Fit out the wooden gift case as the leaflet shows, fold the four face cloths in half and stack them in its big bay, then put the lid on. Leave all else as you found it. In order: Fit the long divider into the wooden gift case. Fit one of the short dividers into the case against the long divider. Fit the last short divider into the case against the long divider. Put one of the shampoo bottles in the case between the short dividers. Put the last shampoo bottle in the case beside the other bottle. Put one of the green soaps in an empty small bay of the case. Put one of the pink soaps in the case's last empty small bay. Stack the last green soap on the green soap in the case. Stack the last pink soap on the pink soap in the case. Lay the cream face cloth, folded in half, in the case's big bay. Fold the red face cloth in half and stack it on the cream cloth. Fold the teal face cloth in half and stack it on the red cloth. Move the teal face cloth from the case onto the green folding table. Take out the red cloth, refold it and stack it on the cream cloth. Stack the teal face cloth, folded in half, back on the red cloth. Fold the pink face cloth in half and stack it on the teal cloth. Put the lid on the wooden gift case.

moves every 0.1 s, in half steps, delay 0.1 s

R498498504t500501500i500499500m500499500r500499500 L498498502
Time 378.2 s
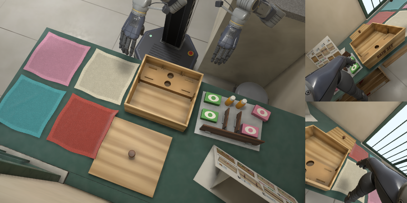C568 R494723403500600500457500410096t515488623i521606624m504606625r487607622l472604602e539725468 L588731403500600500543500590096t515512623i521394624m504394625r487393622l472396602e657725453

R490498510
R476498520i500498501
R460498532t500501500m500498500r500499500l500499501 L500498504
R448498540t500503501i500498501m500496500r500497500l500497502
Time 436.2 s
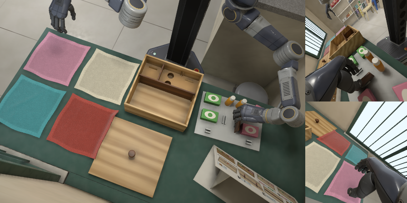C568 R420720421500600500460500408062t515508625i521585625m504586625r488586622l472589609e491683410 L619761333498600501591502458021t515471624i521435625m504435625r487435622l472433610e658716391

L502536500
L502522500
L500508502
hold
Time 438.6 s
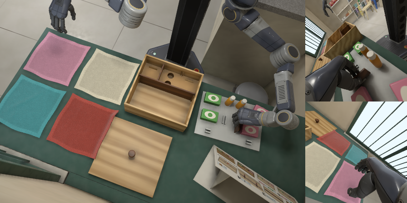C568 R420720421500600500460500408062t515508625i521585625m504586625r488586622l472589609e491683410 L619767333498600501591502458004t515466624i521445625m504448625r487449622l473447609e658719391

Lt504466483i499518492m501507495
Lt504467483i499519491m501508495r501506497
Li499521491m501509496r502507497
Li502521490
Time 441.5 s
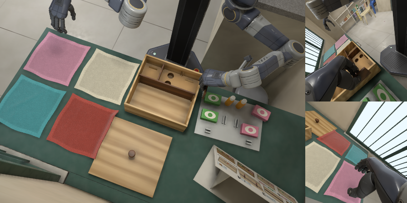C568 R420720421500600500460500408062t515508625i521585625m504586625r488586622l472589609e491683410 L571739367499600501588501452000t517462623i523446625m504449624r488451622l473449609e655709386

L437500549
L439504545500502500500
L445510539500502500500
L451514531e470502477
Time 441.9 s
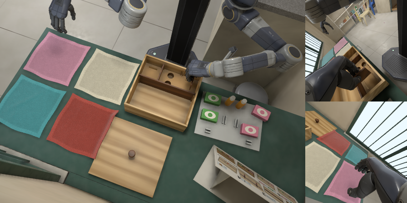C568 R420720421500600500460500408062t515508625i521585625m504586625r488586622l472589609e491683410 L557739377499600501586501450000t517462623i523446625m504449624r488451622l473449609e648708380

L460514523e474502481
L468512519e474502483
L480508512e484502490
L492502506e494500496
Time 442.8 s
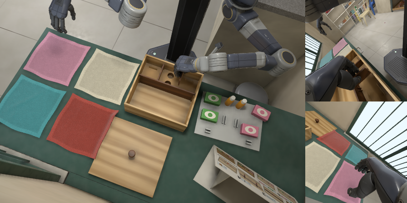C568 R420720421500600500460500408062t515508625i521585625m504586625r488586622l472589609e491683410 L548743381499600501586501450000t517462623i523446625m503448624r488451622l473449609e644708377

L500500500
hold
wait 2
L502500502500500502500
L502500502502500504500t498468484r501506497
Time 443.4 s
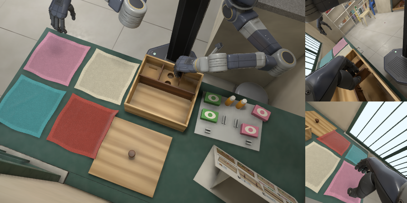C568 R420720421500600500460500408062t515508625i521585625m504586625r488586622l472589609e491683410 L548743381499600501586501450000t517462623i523446625m503448624r488451622l473449609e644709377

L502500502502500506500
L502500500502498506500
L502502500
L500506502
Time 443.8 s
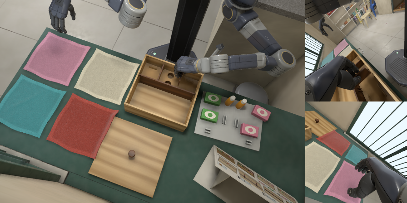C568 R420720421500600500460500408062t515508625i521585625m504586625r488586622l472589609e491683410 L548743381495600502587506450000t517462623i523446625m503448624r488451622l473449609e645711378

L500510502
L500510502
L500510502
L500510502
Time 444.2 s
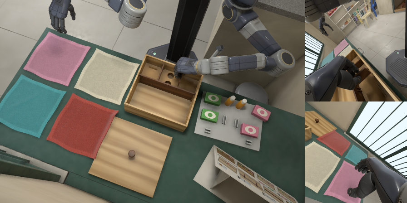C568 R420720421500600500460500408062t515508625i521585625m504586625r488586622l472589609e491683410 L548745381495600502587506450000t517462623i523446625m503448624r488451622l473449609e645713379

L500510502
L502510502
L502510502
L500512502
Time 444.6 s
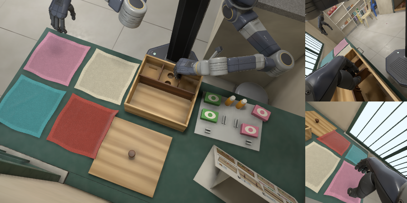C568 R420720421500600500460500408062t515508625i521585625m504586625r488586622l472589609e491683410 L548747381495600502587506450000t517462623i523446625m503449624r488452621l473449609e645714379

L500514502
L500514500e498502500
L500514500e498502500
L500514498t497469484i497522489m501506497e498504500
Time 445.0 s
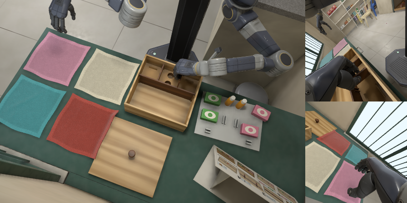C568 R420720421500600500460500408062t515508625i521585625m504586625r488586622l472589609e491683410 L548750381495600502587505450000t517462623i523446626m503449624r488452621l473449609e646715379

L502514498
L502512498
L500512498
L500512500
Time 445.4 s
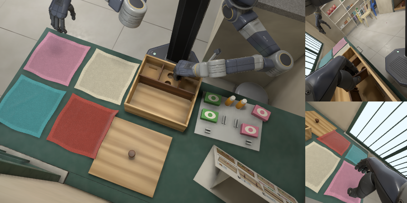C568 R420720421500600500460500408062t515508625i521585625m504586625r488586622l472589609e491683410 L548752381495600502587506450000t516461623i519445625m504448624r488452621l473449609e646716380

L500498502500500500500
L502498500
hold
hold
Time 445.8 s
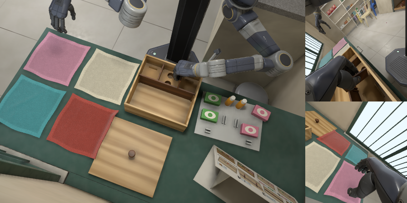C568 R420720421500600500460500408062t515508625i521585625m504586625r488586622l472589609e491683410 L548752381495600502586506450000t516461623i519445625m504448624r488452621l473449609e646716380

hold
L500500500
hold
L500498498506500498500
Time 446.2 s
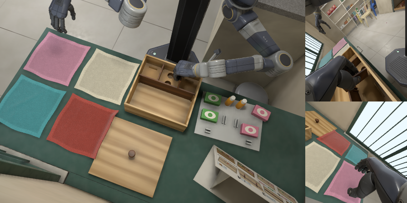C568 R420720421500600500460500408062t515508625i521585625m504586625r488586622l472589609e491683410 L548752381495600502586506450000t516461623i519445625m504448624r488452621l473449609e646716380

L500492498510502496500
L500490498514502494500
L500490500516502492500
L500488500516502492500
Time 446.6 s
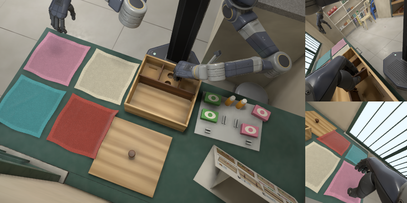C568 R420720421500600500460500408062t515508625i521585625m504586625r488586622l472589609e491683410 L548750381499599512586507450000t515461623i519445625m504448624r488452621l473449609e643716378

L500488500516504494500
L500490500516504494500
L498490500516504492500
L498490500516502492500e478488486
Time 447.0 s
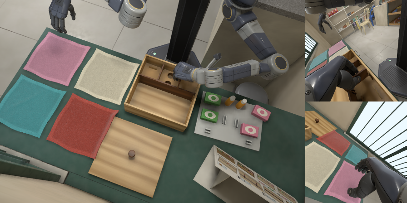C568 R420720421500600500460500408062t515508625i521585625m504586625r488586622l472589609e491683410 L549748381504597524585509448000t515461623i519445625m504448624r488452621l473449609e639715375

L500490500516502494500
L502490500516502494500
L500492500516504494500t498470484i500523488m501506497r500505497
L500494500512504494500
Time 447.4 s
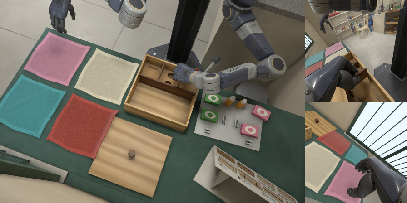C568 R420720421500600500460500408062t515508625i521585625m504586625r488586622l472589609e491683410 L549746381509593535584512448000t515461623i520445625m504448624r488452621l473449609e635715373

L500496502508502496500
L500498502504500496500i499522489m500505497r501504498
L500498502502500498500
hold
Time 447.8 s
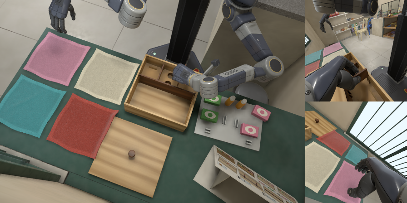C568 R420720421500600500460500408062t515508625i521585625m504586625r488586622l472589609e491683410 L548746381512591539584512448000t515461623i520446625m504448624r487451622l473449609e633714372

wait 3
L502500504
Lt499470485r501506497
hold
hold
Lm501506498r501505498
L502502504498496502500
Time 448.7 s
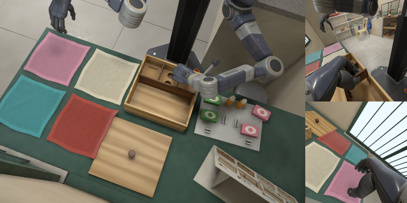C568 R420720421500600500460500408062t515508625i521585625m504586625r488586622l472589609e491683410 L549746381511591539584512447000t515461623i520446625m504448624r487451622l473449609e633714372

L502504504496494502500
L502506504496492502500r501504498
L502506506496494500500
L500508504498496500500
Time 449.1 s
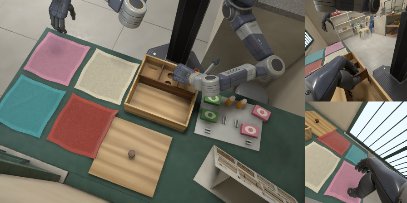C568 R420720421500600500460500408062t515508625i521585625m504586625r488586622l472589609e491683410 L549747381509593537587511451000t515461623i520446625m505447625r486451622l473449609e636715374

L500510504
L502512502
L502512502
L502510504
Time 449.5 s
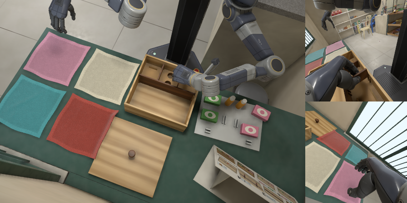C568 R420720421500600500460500408062t515508625i521585625m504586625r488586622l472589609e491683410 L549749381508593537587511452000t515461623i520446625m505447625r486451622l473449609e636717374

L500510504e500498500
L500510504
L502510502
L502510502
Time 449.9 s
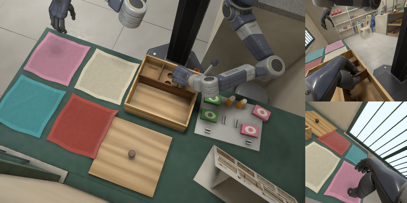C568 R420720421500600500460500408062t515508625i521585625m504586625r488586622l472589609e491683410 L548752381508593537587511452000t515461623i520446625m505447625r486451622l473449609e636717374

L502510504
L500510504
L500510504
L502498502
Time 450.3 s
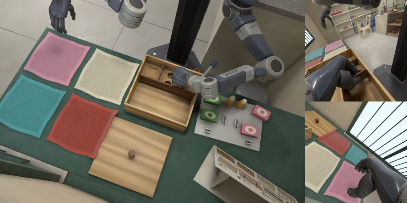C568 R420720421500600500460500408062t515508625i521585625m504586625r488586622l472589609e491683410 L548754381508593537587511452000t515461623i520446625m505447625r486451622l473449609e636718375

L502490502
hold
Lr502505497
hold
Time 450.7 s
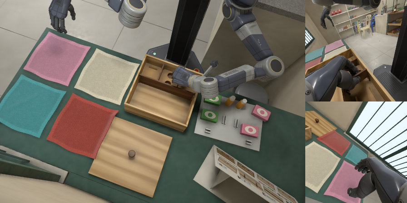C568 R420720421500600500460500408062t515508625i521585625m504586625r488586622l472589609e491683410 L549753381508593537587511452000t515461623i520446625m505447625r487451622l473449609e636718375

hold
L500500502t500471485r502507496
L500502504498500500500
L500504504496500500500
L502506504
L502508502
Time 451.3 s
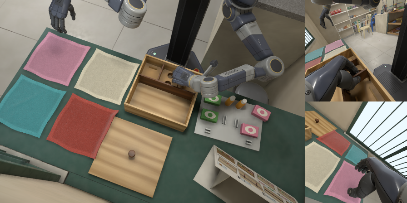C568 R420720421500600500460500408062t515508625i521585625m504586625r488586622l472589609e491683410 L548754381508593535587510452000t515461623i520446625m505448625r488451621l473449609e637718375

L500508502
L500508502
L502508502
L502508502
